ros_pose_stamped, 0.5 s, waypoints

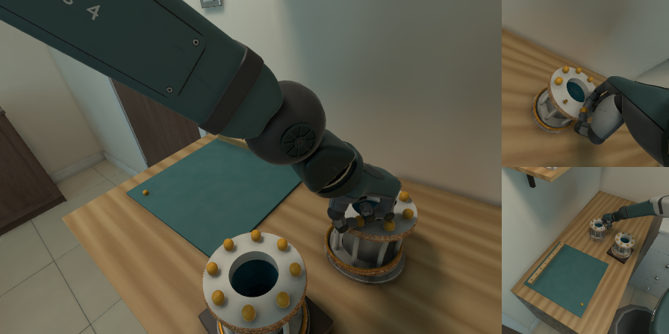R 662 -232 117, 2 -1 -100, 92 -38 2, 2, tips 18 33 106, 19 58 109, 6 43 69. Base. Camera 403 -362 425, 44 70 -57, 79 -61 -13
pose: {position: {x: 0.6619, y: -0.2324, z: 0.1167}, orientation: {x: 0.831, y: 0.556, z: 0.005, w: 0.009}}
gripper: {position: 0.0025}
thumb: {thumb_x: 0.0180, thumb_y: 0.0333, thumb_z: 0.1064}
index: {index_x: 0.0186, index_y: 0.0581, index_z: 0.1085}
middle: {middle_x: 0.0062, middle_y: 0.0433, middle_z: 0.0689}
base: {forward: 0.0000, left: 0.0000, turn_left: 0.000}

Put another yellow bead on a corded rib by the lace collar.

pose: {position: {x: 0.6565, y: -0.2201, z: 0.1396}, orientation: {x: 0.830, y: 0.557, z: 0.006, w: 0.009}}
gripper: {position: 0.0159}
thumb: {thumb_x: 0.0170, thumb_y: 0.0248, thumb_z: 0.1063}
index: {index_x: 0.0176, index_y: 0.0688, index_z: 0.1076}
middle: {middle_x: 0.0061, middle_y: 0.0433, middle_z: 0.0724}
base: {forward: 0.0007, left: 0.0000, turn_left: 0.001}
